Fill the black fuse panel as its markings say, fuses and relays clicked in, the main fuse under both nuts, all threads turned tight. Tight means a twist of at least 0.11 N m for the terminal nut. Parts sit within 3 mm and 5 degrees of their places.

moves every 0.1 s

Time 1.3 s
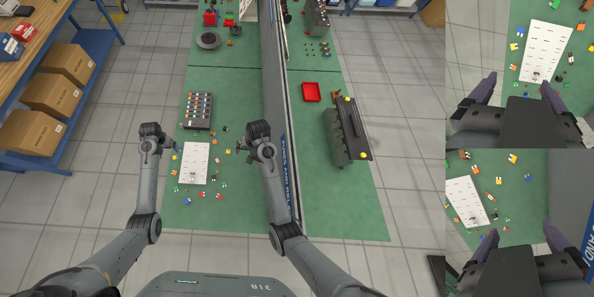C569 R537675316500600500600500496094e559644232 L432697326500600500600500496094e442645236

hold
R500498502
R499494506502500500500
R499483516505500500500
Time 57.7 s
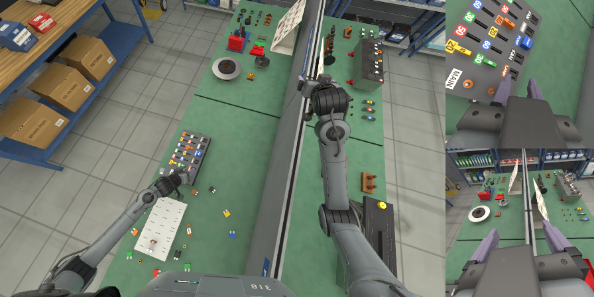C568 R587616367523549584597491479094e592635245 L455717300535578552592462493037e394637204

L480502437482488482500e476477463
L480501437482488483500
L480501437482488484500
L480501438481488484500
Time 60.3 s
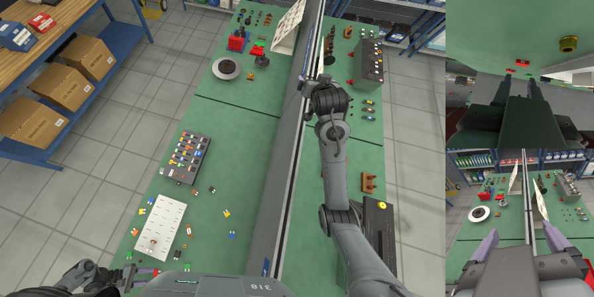C568 R587616367523549584597491479094e592635245 L417731177580559488514500599037e378616179

L500502500
L500506500
L501511500
L501516500
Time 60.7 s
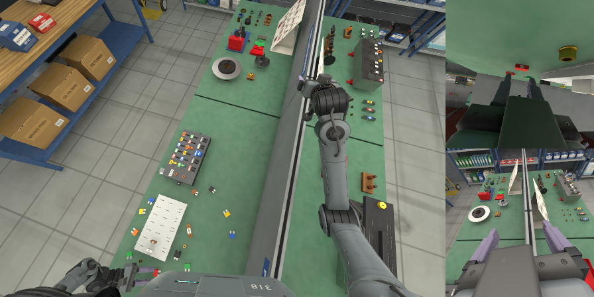C568 R587616367523549584597491479094e592635245 L417734177580559488514500599037e380619181

L501517500500499500500
L500514500
L500509500
L499504500
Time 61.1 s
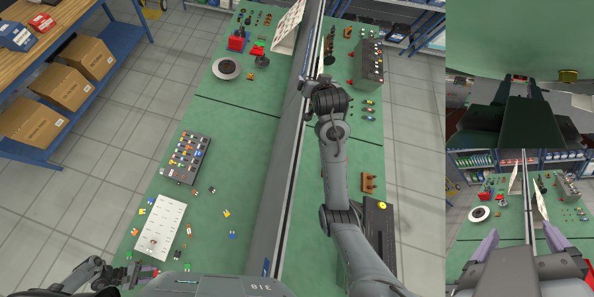C568 R587616367523549584597491479094e592635245 L417740177580559489513500599037e384626187

hold
L499501500
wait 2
L499501500500501500463
hold
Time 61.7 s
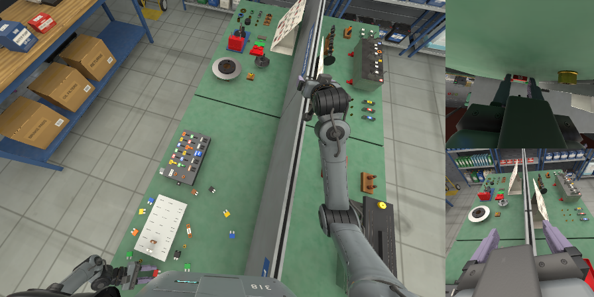C568 R587616367523549584597491479094e592635245 L417740177580558489514500599037e384626188

L499501500500500501500
hold
hold
hold
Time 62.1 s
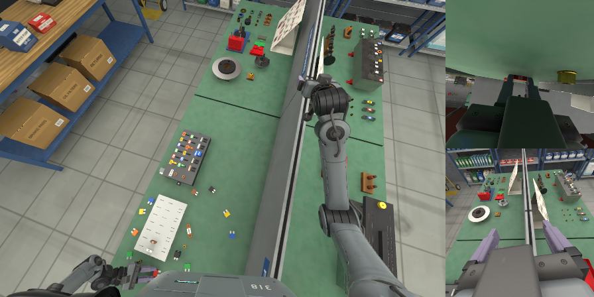C568 R587616367523549584597491479094e592635245 L417740177580559489514500599028e384626187

L500499499
L500496499
L500486499
L500472500
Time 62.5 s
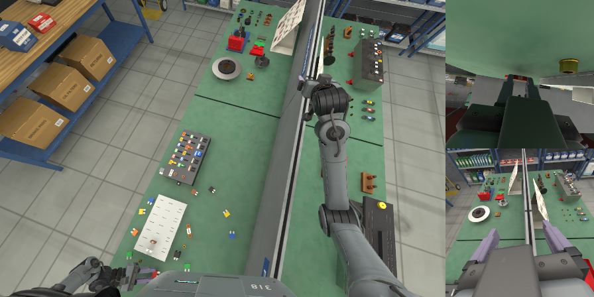C568 R588616367523549584597491479094e592635245 L417735177580559489514500599028e382622184

L499458500
L500447500
L501449501
L501461503501500499500
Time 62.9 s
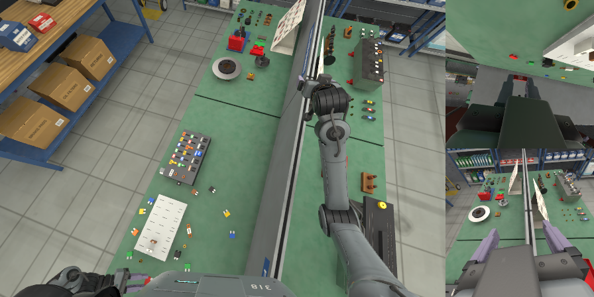C568 R587616367523549584597491479094e592635245 L417715177579560488514500599028e374602170

L502472505e502480482
L503478509504501500500e516495473
L504485520509503501500e522503473
L504493536515506504500e518506482
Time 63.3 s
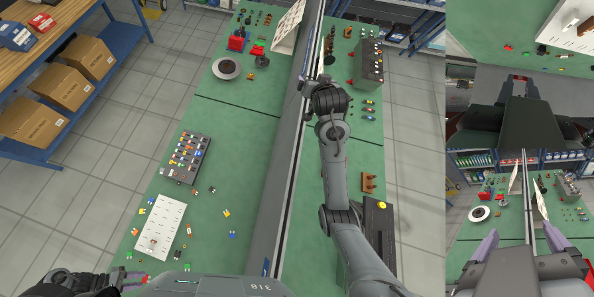C568 R587616367523549584597491479094e592635245 L418707182578561491517494598028e378597160

L505499552520509506500e512509492
L507501561523510507500
L508502564524511508500
L507502564523512509500
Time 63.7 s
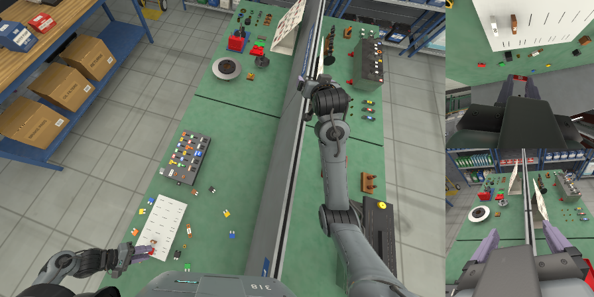C568 R587616367523549584597491479094e592635244 L420707207571571501534465588028e381601159

L506501564523512510500
L506501564523512511500
L507501564522513511500
L507501564521514512500
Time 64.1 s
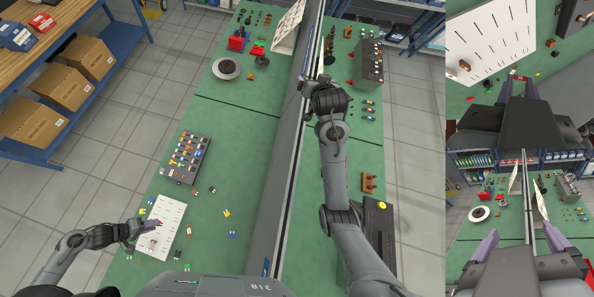C568 R588616367523549584597491479094e592635245 L423707239558580515559445560028e381608166

L506501564521514513500
L506501564520514513500
L506500564519514514500
L506500564519514515500
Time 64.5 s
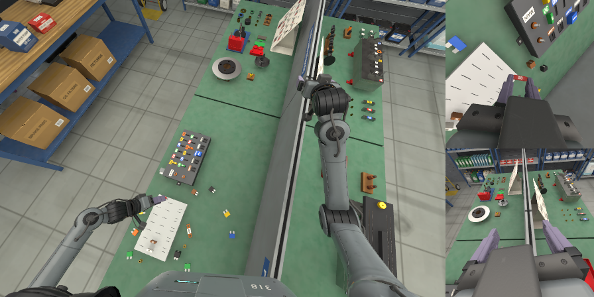C568 R587616367523549584597491479094e592635244 L426708267546584529580447527028e380618179

L506500563518514515500
L506500563518514516500
L506499564517515517500
L506500563516515517500
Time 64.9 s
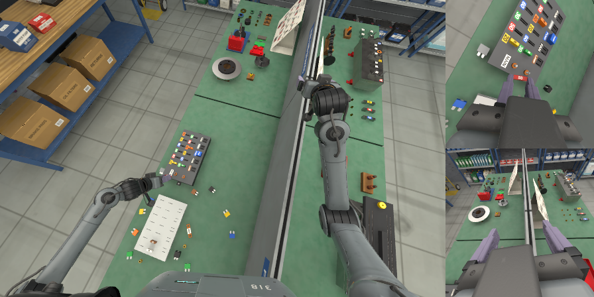C568 R588616367523549584597491479094e592635244 L428708295533585542594466495028e382627195

L506499564515515518500
L506501560514514518500
L505503554513512516500
L504511541510509513500
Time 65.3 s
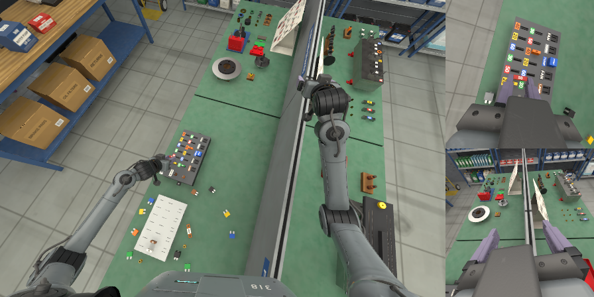C568 R587616367523549584597491479094e592635244 L430709321521582554596494472028e387633212

L502522524505505508500
L501529510502502504500
L500529503
L500523500501500500500
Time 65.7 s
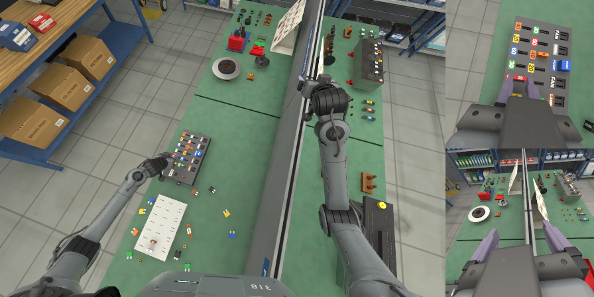C568 R588616367523549584597491479094e592635245 L431720326518581555595500469028e393637219

L500514499
L500507498
hold
hold
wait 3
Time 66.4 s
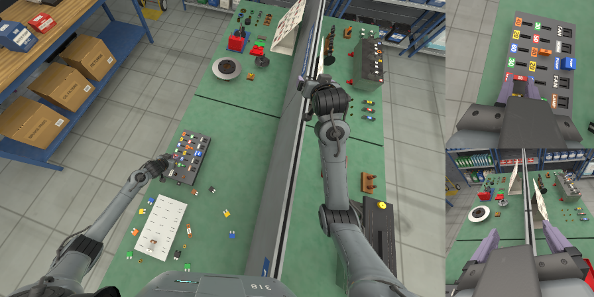C568 R587616367523549584597491479094e592635244 L431723325518581556595500469028e395638219

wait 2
L500501500
L500503500
L501506499
L501508499
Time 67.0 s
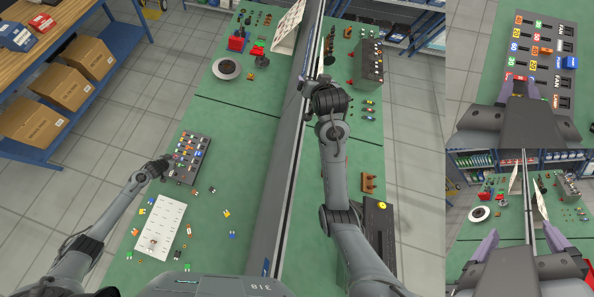C568 R587616367523549584597491479094e592635244 L431725325518581556595500469028e395638219

L500509499
L500510498
L500511496
L500512494
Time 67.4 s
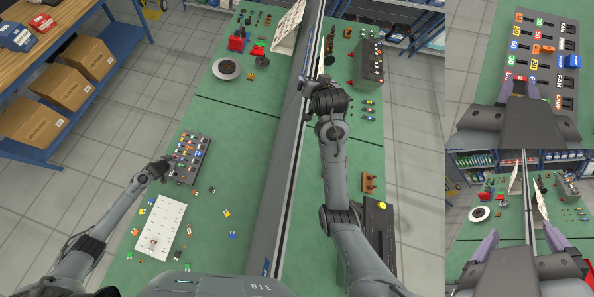C568 R587616367523549584597491479094e592635244 L431727325519580557595500469028e396639219

L500515494
L500517493
L500518493
hold
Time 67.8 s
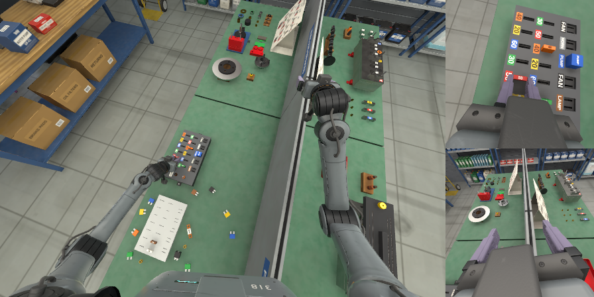C568 R587616367523549584597491479094e592635244 L431728325519579558595500469028e397639218

L500513493
L500510494
L500505496
L500500499
L500499500
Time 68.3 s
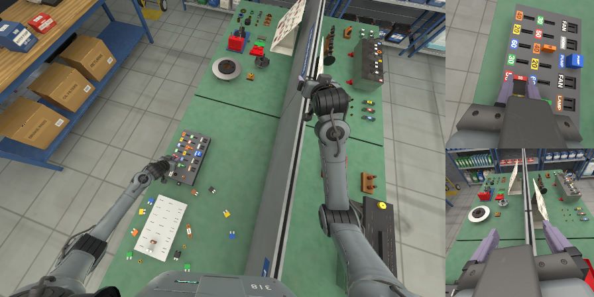C568 R588616367523549584597491479094e592635244 L431728325518581556595500469028e397639219

hold
hold
L500499499500500500510
L500499499500500500509
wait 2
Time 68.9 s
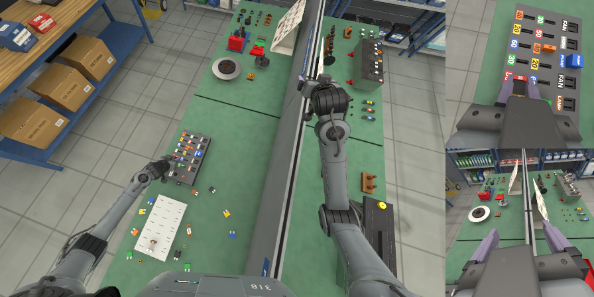C568 R587616367523549584597491479094e592635245 L431728325518581556595500469033e397639220

hold
hold
L500497501
L500492501
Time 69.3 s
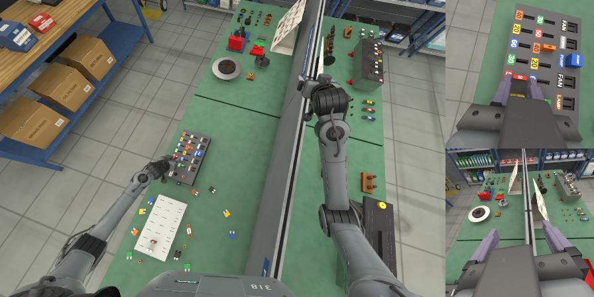C568 R588616367523549584597491479094e592635244 L431728325518581556595500469037e397639220

L500485498499500500500
L501477493497500500500
L503478482494500500500
L506488467489499501500e487493488
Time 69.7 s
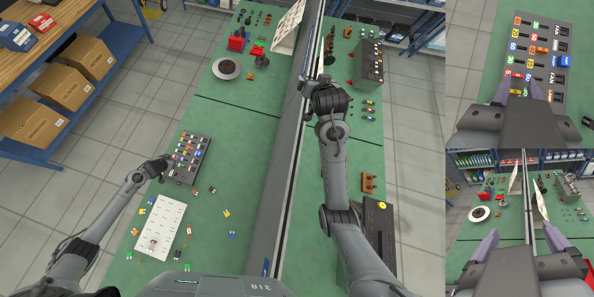C568 R587616367523549584597491479094e592635244 L431719321518583552595499469037e392637216

L509497452484498501500
L511501442481498501500
L512503437479497501500
L512503435479497501500
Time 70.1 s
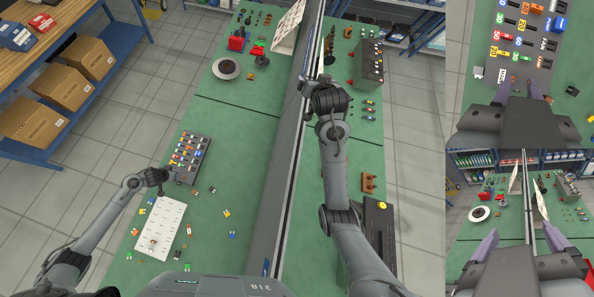C568 R587616367523549584597491479094e592635245 L435718301516593532596493473037e390635210

L512502434479497502500
L512502434478497502500
L512501435478497502500e506504505
L512501436478497502500e493495518
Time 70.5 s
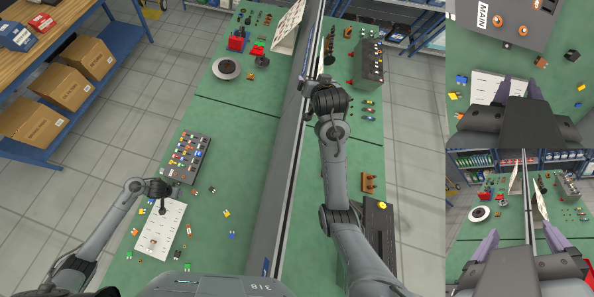C568 R588616367523549584597491479094e592635245 L442719269512599499597488481037e394637207

L511500436478497503500e485490528
L512500435478497503500e481485537
L512499433478497504500e483484540
L510498433478497504500e491487537
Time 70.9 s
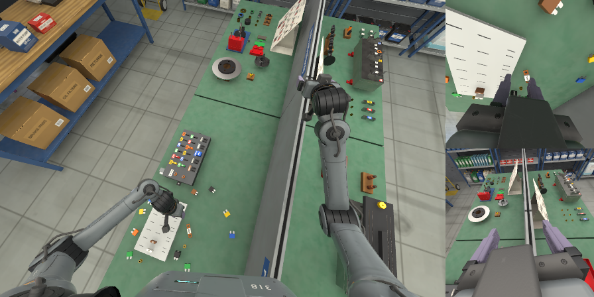C568 R587616367523549584597491479094e592635245 L447718241508595469599488489037e386632220

L510498433478497504500e500494530
L510498434478497504500e507500523
L512499435478497505500e513504519
L512502435478498505500e518507518
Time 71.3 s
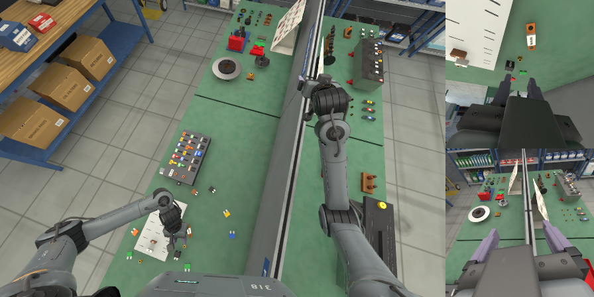C568 R587616367523549584597491479094e592634245 L451718212504581441600493497037e388631230

L512510438479498504500e523510519
L510521444481498504500e529514519
L508527457485498504500e532515513
L505526474491499503500e528514504
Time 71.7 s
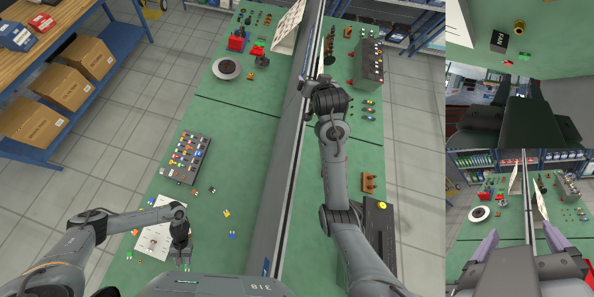C568 R588616367523549584597491479094e592634245 L456725188501562422600499500037e399636237

L502520487496500501500
L501512495
L500505499
hold
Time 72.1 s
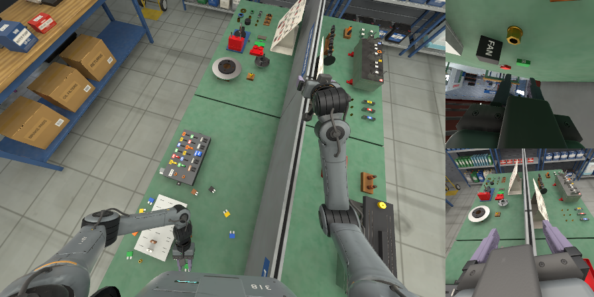C568 R587616367523549584597491479094e592635245 L457731185500559419600500500037e405639237

hold
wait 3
L501503500
L501506500
L501511500
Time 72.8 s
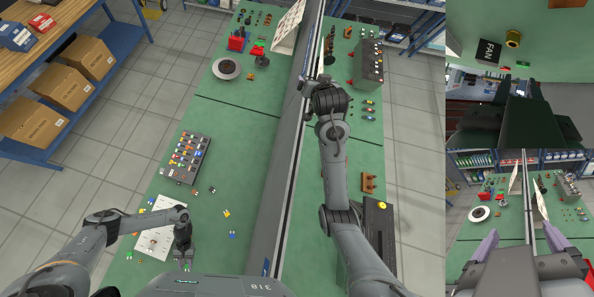C568 R587616367523549584597491479094e592635245 L457732185500559419600500501037e406640237

L501516500
L501516500
L500513500
L499509501
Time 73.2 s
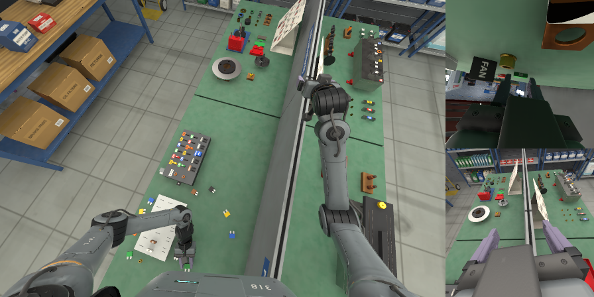C568 R587616367523549584597491479094e592635245 L457739185500559419600500500037e410642236

L500505501
L501502500500500500500
hold
hold
L501502500500500500463
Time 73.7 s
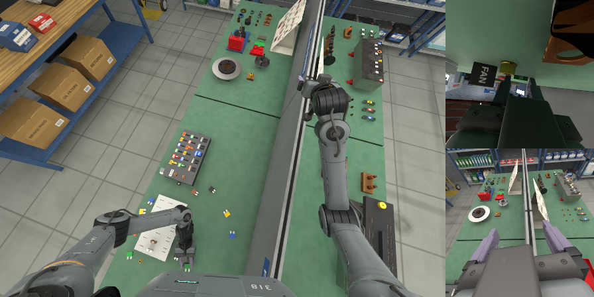C568 R587616367523549584597491479094e592635244 L457740185500559419600500500037e411642236

hold
hold
hold
hold
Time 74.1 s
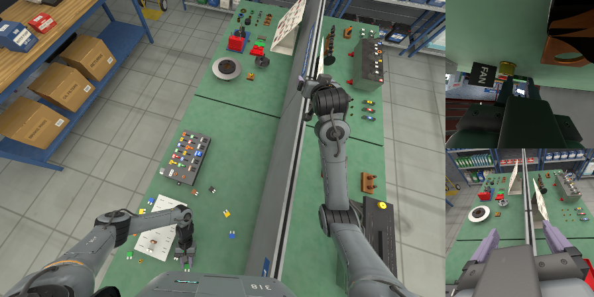C568 R587616367523549584597491479094e592635244 L457740185500558419600500500028e412642236

hold
L500500500
L500497500
L500487500
L500473500
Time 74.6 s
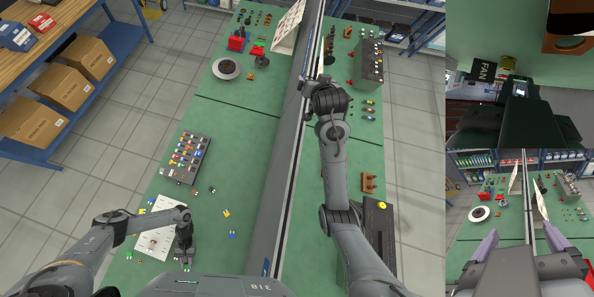C568 R588616367523549584597491479094e592635245 L457737185500559419600500500028e409641236

L500459500
L500448500500500500500e471481513
L499446501e474477521
L499451502500500500500e480479520
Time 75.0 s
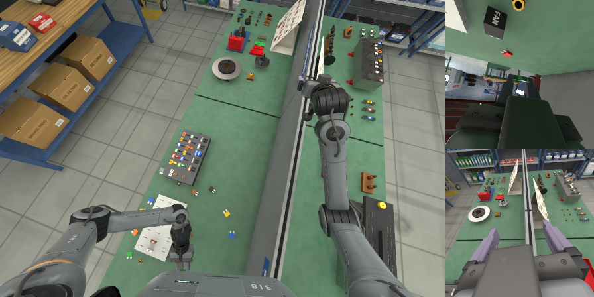C568 R587616367523549584597491479094e592635245 L457720185500560420600500500028e397634241

L498464509502500499500e485481519
L497480521506501498500e488480521
L494492538510501497500e488479519
L492500552515501496500e485478514
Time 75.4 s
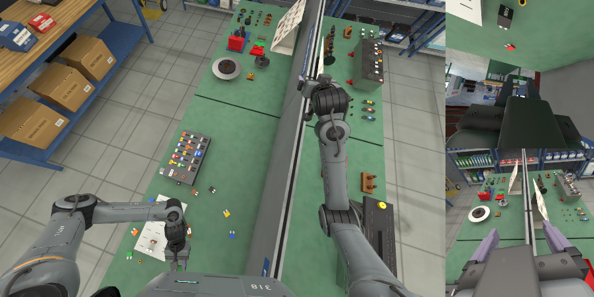C568 R588616367523549584597491479094e592635245 L456706195501567426600497499028e391625249

L491503560518502496500e483477511
L491503564519502495500e483477509
L491503565519502495500e483477507
L490503565520502496500e485479505
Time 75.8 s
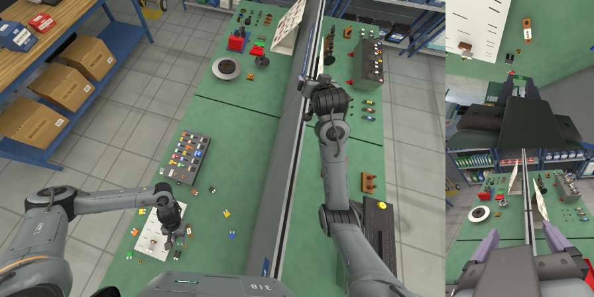C568 R587616367523549584597491479094e592635244 L451708222505585447599491495028e384615253

L491503565520502496500e486482500
L491502565520503496500e486485497
L490502565520503496500
L490501565520503497500
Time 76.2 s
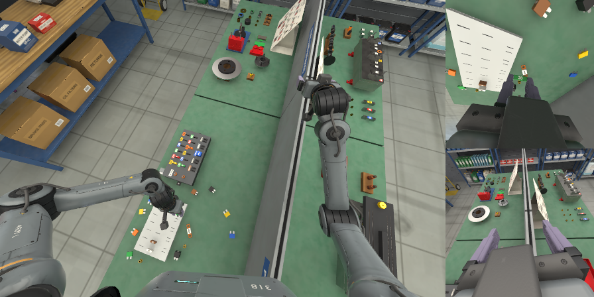C568 R587616367523549584597491479094e592635245 L447708251509596474598488488028e378607253

L490501566520503497500
L491501566520502497500
L491500565520502497500e493489498
L491499566520503497500
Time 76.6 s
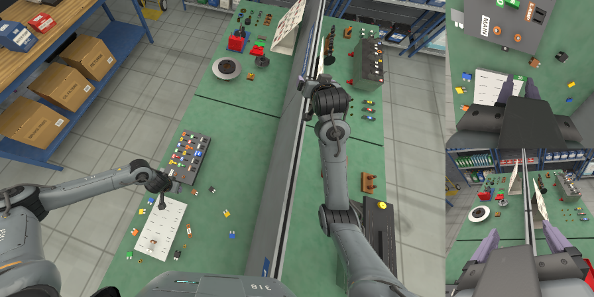C568 R587616367523549584597491479094e592634245 L443709280512599503597489480028e374602252

L490499566520503498500
L490500565520503498500
L491499565520503498500
L491498565520502498500e503502503
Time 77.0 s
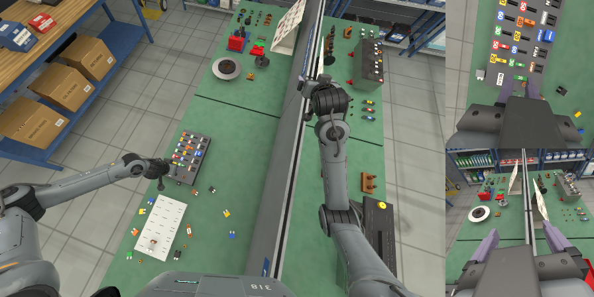C568 R587616367523549584597491479094e592635244 L438709305515595528596492473028e373602251

L492500560519502499500e506504506
L493504553518502499500e509508506
L495512539513502499500
L498523523508501499500
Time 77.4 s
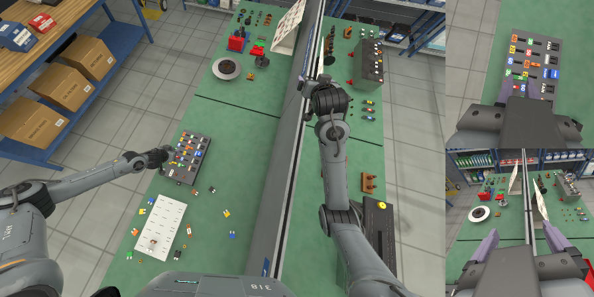C568 R587616367523549584597491479094e592635244 L434710332518583553595500469028e377605254

L500530509
L501530500501500500500
L501523499
L501513499
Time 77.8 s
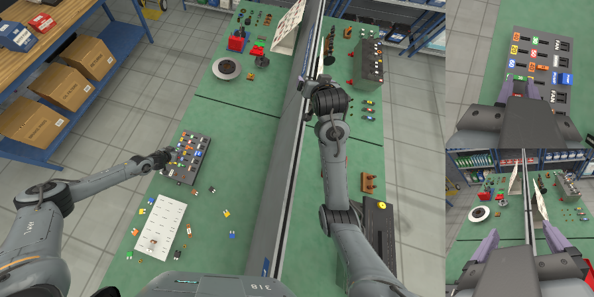C568 R588616367523549584597491479094e592635244 L434721335518581556595500469028e383612255

L501506499
hold
hold
hold
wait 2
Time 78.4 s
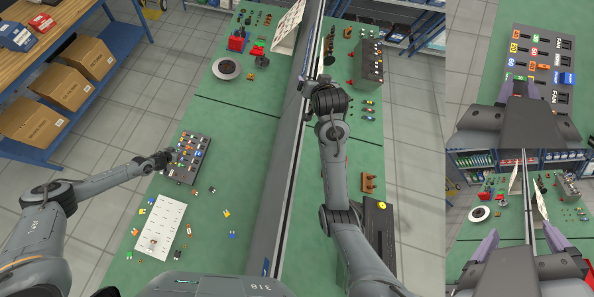C568 R587616367523549584597491479094e592635244 L434723335518581556595500469028e384613255

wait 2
L500501500500500499500
L500502500
L500505499
L500508499
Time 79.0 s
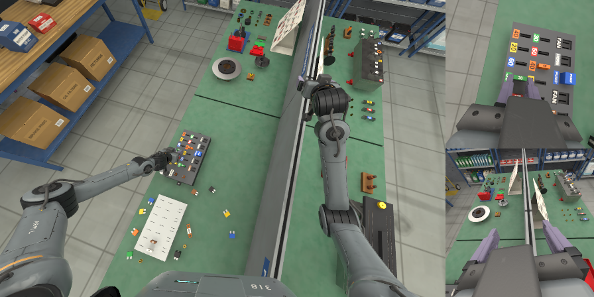C568 R587616367523549584597491479094e592635244 L434724334519581556595499469028e385614255

L500510499
L499510498
L499510496
L499511494499500500500
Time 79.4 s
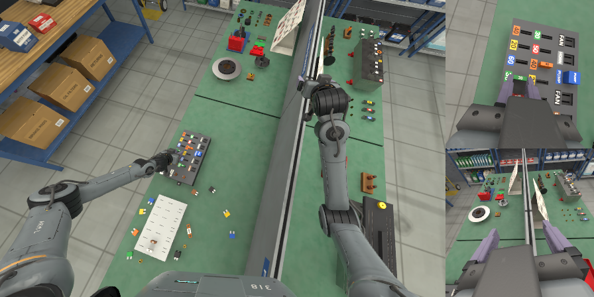C568 R587616367523549584597491479094e592635244 L434727334519580557595499469028e386616255

L499514494
L499516494
L499513494
L499513493
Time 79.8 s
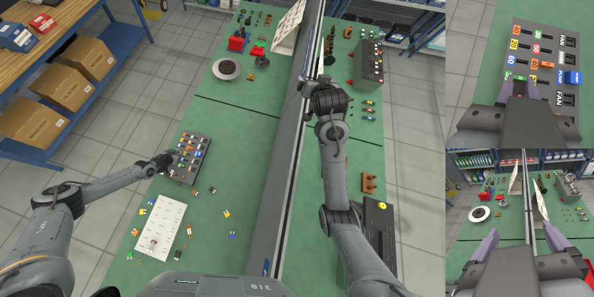C568 R587616367523549584597491479094e592635244 L434729334520579558595499469028e387617254

L499512493
L499509493e503500504
L499505496e501497506
L500500499
L500499500
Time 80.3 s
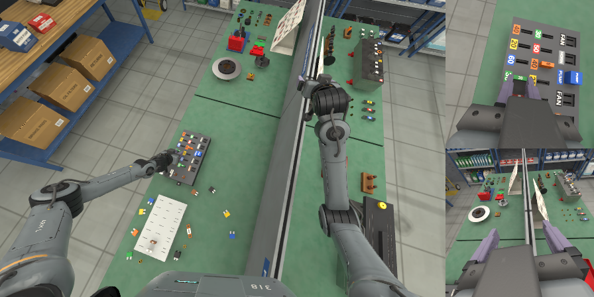C568 R588616367523549584597491479094e592635244 L434728334519580556595499469028e387616256

hold
hold
L500499499500500500510
L500499499500500500508
hold
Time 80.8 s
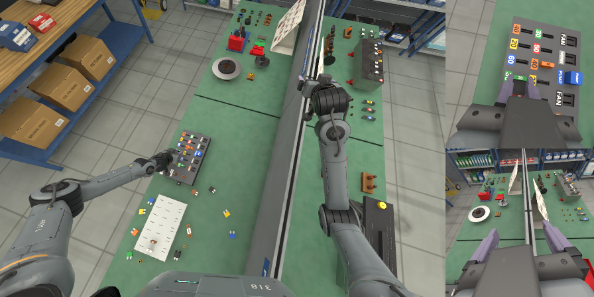C568 R587616367523549584597491479094e592635245 L434728335519581556595499469028e387616256

hold
hold
hold
L500497500
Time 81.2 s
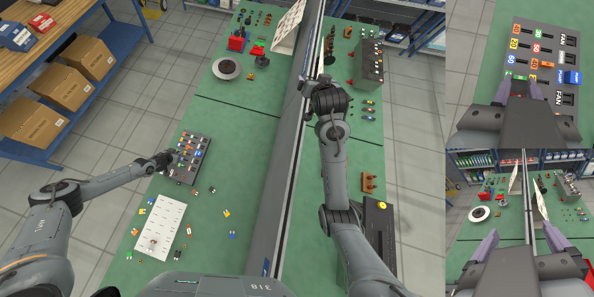C568 R587616367523549584597491479094e592635245 L434728334519581555595499469036e387615256

L500491500
L500483498499500500500
L500476492498500501500
L501479479494500502500
